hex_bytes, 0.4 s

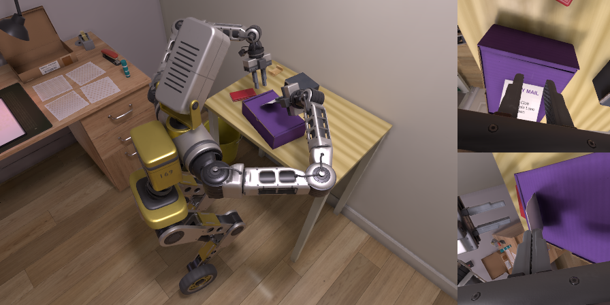R 191 785 908, -39 62 69, 31 79 -53, 0. L 128 809 1039, 18 93 -32, 87 0 50, 28. Base. Camera 940, -1 77 63, 100 1 0

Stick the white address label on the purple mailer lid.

7FCA01844800800800FF65B47AE98B800800800BE8800800800
